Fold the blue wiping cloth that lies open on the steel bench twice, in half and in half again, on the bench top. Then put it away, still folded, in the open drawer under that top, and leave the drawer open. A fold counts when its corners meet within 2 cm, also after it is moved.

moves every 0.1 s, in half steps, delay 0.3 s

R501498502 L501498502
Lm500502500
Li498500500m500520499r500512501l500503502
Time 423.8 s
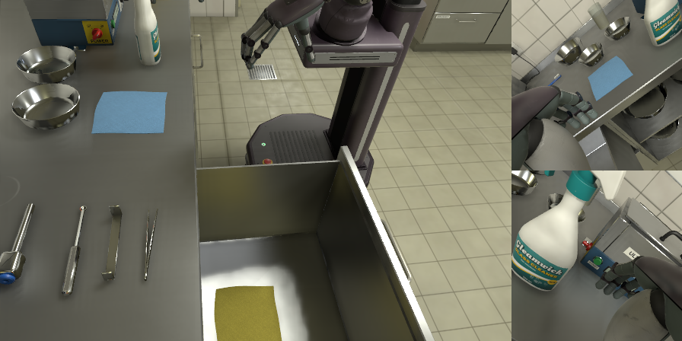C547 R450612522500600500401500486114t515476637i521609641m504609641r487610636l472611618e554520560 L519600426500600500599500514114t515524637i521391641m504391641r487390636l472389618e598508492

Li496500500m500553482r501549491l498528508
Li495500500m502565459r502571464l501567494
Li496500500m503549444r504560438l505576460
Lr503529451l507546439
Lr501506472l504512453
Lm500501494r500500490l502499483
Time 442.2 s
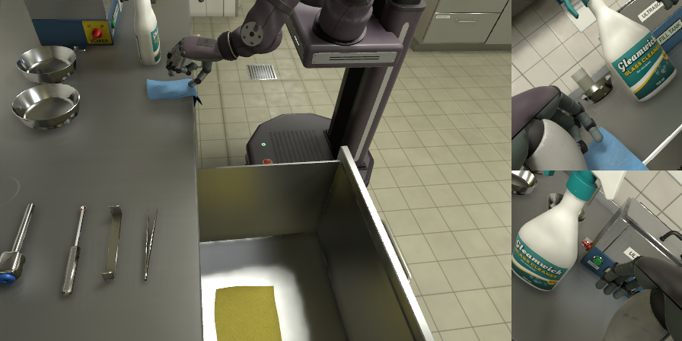C547 R450612522500600500401500486114t515476637i521609641m504609641r487610636l472611618e554520560 L460635458453588504587548491022t515485639i515431640m507465580r491468570l478468563e553522464

L566486493502500509500t500498500
L582496488501500507500t499497499
L579506485501500507500
L554528485501502507500
L529548488501502507500
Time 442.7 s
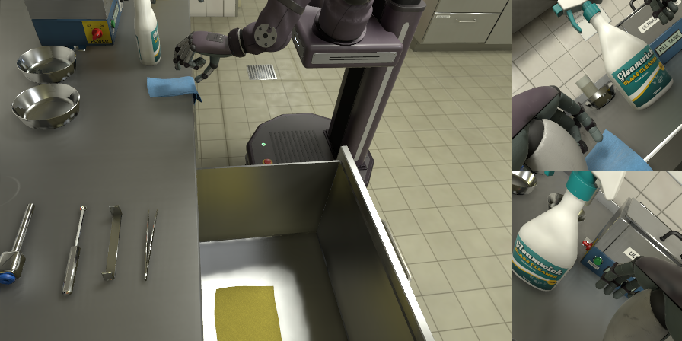C547 R450612522500600500401500486114t515476637i521609641m504609641r487610636l472611618e554520560 L466632459448585505585553491024t516487640i515431640m507465580r491468570l478468563e557521465

L505548493
L488532495
L473512497
L463504497
L470500499
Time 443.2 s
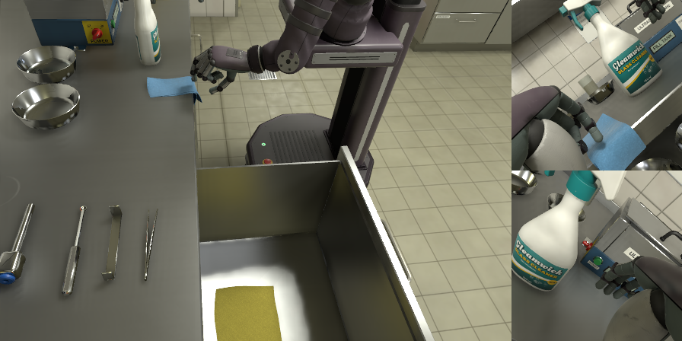C547 R450612522500600500401500486114t515476637i521609641m504609641r487610636l472611618e554520560 L474639456444583506582557491022t515485639i515431640m507465580r491468570l478468563e557524461

hold
hold
hold
L510496505500500506500t500507500i500493500
L518494508501500510500
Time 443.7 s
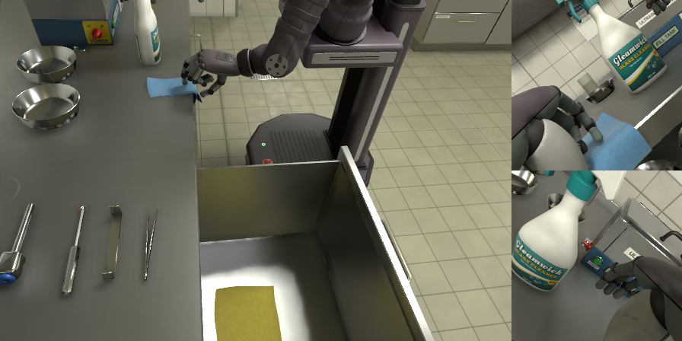C547 R450612522500600500401500486114t515476637i521609641m504609641r487610636l472611618e554520560 L469640455444583506582556491022t515485639i515431640m507465580r491468570l478468563e553527459

L528494511502500514500i500495500
L530494511502500514500
L530498511502500514500
L533502511502500511500
L533506511502500511500
L532508509501500510500
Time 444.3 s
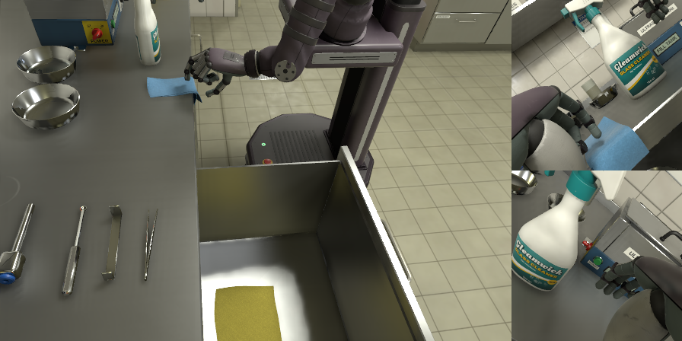C547 R450612522500600500401500486114t515476637i521609641m504609641r487610636l472611618e554520560 L472639456438578506578562491032t515491639i515425640m507465580r491468570l478468563e554528457

L523506509501500507500
hold
hold
hold
L493496498499500493500t500507500i500493500
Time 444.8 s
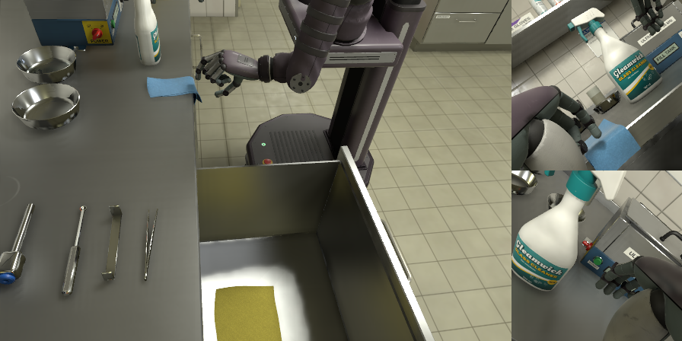C547 R450612522500600500401500486114t515476637i521609641m504609641r487610636l472611618e554520560 L478640458432573507573568492032t515491639i515425640m507465580r491468570l478468563e555531454

L483496493497500484500t500514500i500486500
L477496491497500479500
L477496491497500479500
L478496493499500480500
L479494494497500481500
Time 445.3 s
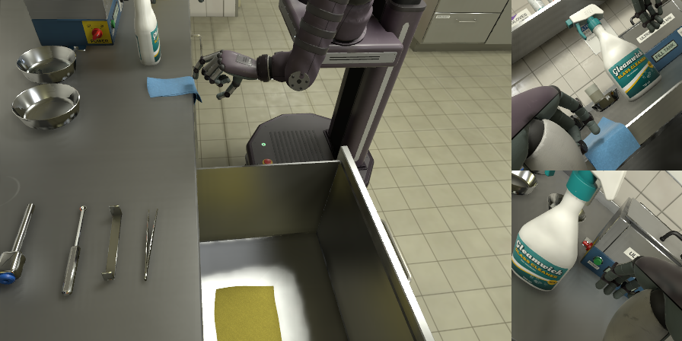C547 R450612522500600500401500486114t515476637i521609641m504609641r487610636l472611618e554520560 L476641457437578506577563492050t515504639i515413640m507465580r491468570l478468563e555529456

L482494494497500484500
L485494497498500486500
L487496498498498489500
L487496498498498491500
L490500498
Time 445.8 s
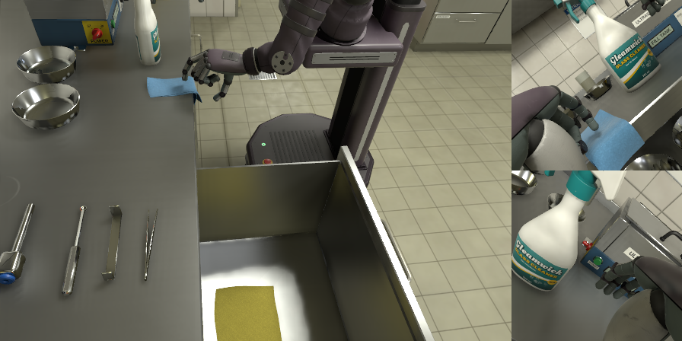C547 R450612522500600500401500486114t515476637i521609641m504609641r487610636l472611618e554520560 L473641455447585505584553491052t515505639i515411640m507465580r491468570l478468563e555525460

L492504499500500497500
L493514501
L493520501
L492516499
L487510498
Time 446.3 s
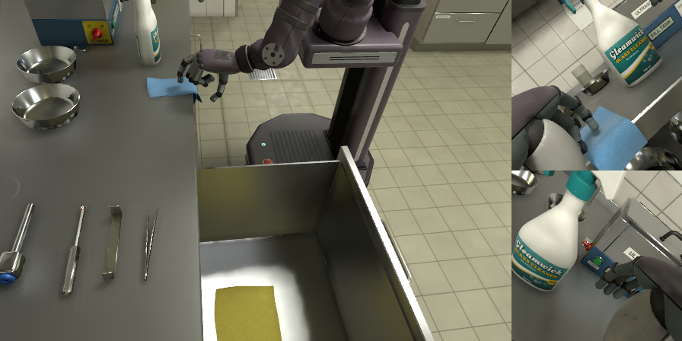C547 R450612522500600500401500486114t515476637i521609641m504609641r487610636l472611618e554520560 L470642454452588505587548491052t515505639i515411640m507465580r491468570l478468563e554525461

L480502499
L475500498
L475500498
L479498497
L489488499
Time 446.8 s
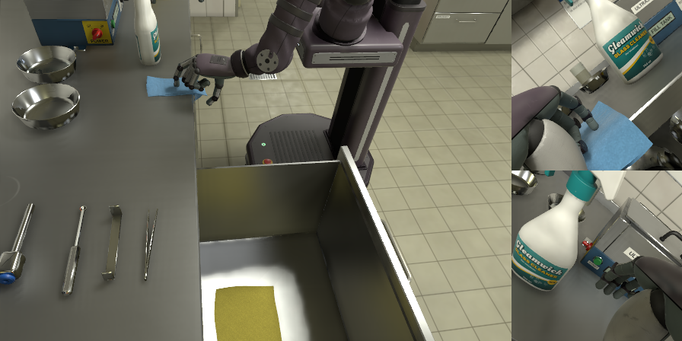C547 R450611522500600500401500486114t515476637i521609641m504609641r487610636l472611618e554520560 L467644454452587505587549491052t515505639i515411640m507465580r491468570l478468563e551527460

L494478500
L498478501i500500501
hold
hold
hold
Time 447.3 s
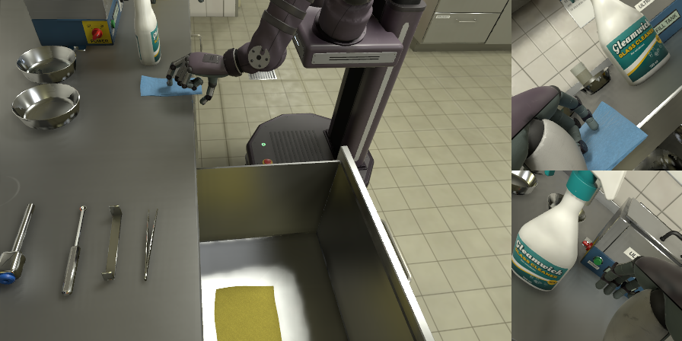C547 R450612522500600500401500486114t515476637i521609641m504609641r487610636l472611618e554520560 L463642453452588505587548491052t515505639i515410641m507465580r491468570l478468563e551527461

L504496502498500501500t500494500i500505499
L505496503500500503500t500488500i500511499
L508496503t500488500i500511499
L508496503501500504500t500490500i500512500
L508496503500500506500t500493500i500512500
L508496503t500495500i500504500
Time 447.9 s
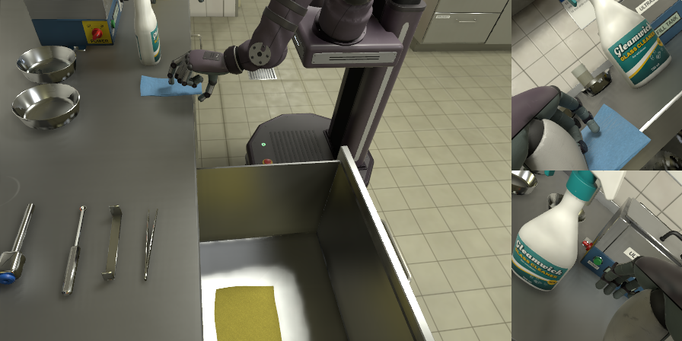C547 R450612522500600500401500486114t515476637i521609641m504609641r487610636l472611618e554520560 L464641453451587505587549491041t515497639i515418640m507465580r491468570l478468563e551526461

L508496503500500506500t500496500i500504500
L510496502t500501500i500501500
L510498502501500504500t500503500i500506499m500500499r500500499l500500499
L507498502501500504500t500499500i500501500m499500500r500500501l499500500
L507498502501500504500t500496500l500500501
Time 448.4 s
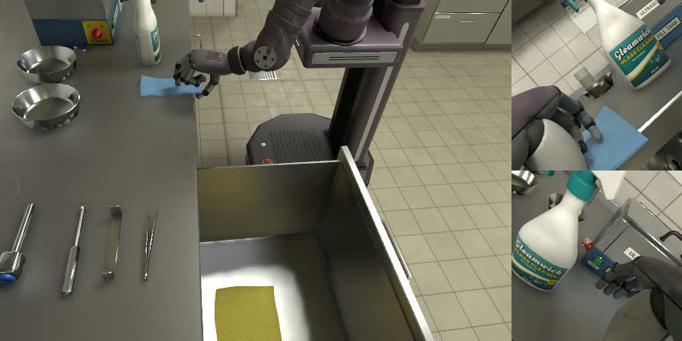C547 R450612522500600500401500486114t515476637i521609641m504609641r487610636l472611618e554520560 L465641454448585505585552491025t515487639i515430640m507465580r491468570l478468563e552527460

L508498503501500504500r500500501l500500501
L508496503t500499500i500502500
L508498503500500506500t500495500i500507499m501500498r500500498l500500498
L508498503t500498500i500501500m501500500r500500499l500500499
L508498503t500496500i500504500
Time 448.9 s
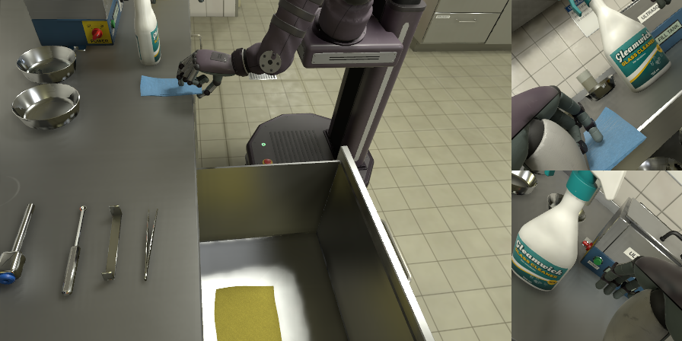C547 R450612522500600500401500486114t515476637i521609641m504609641r487610636l472611618e554520560 L466640454446584506583554492022t515485639i515431640m506465580r491468570l478468563e552527459

L505492503500500503500t500496500i500503501r500500501l500500501
L503486503
L503482503t500496500i500504500
L501480502t500496500i500505500
L504484502t500496500i500505500
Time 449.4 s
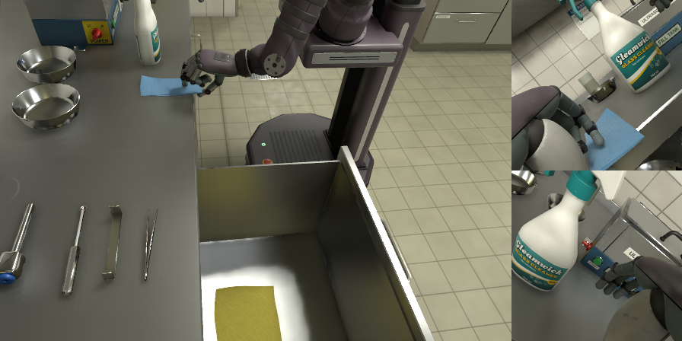C547 R450612522500600500401500486114t515476637i521609641m504609641r487610636l472611618e554520560 L468640454444582505582557492013t515480640i515438641m507465580r491468570l478468563e553527459

Lt500496500i500505500
L507496502t500496500i500505500
L507498502t500496500i500505500
L508498501t500496500i500505500
L507498502t500495500i500505500
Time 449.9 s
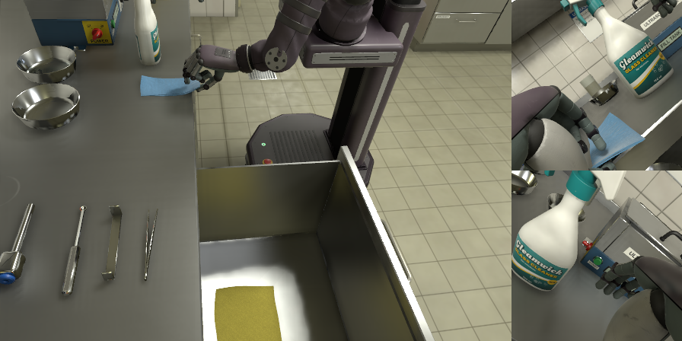C547 R450612522500600500401500486114t515476637i521609641m504609641r487610636l472611618e554520560 L468637454443582505582557492005t515475640i515444641m507465580r491468570l478468563e554525460

L507498502t500495500i500505500
L507498502t500495500i500506500
L508498501t499495500i500507499
Lt500493500i500503499
L506500500t500496499i501506498
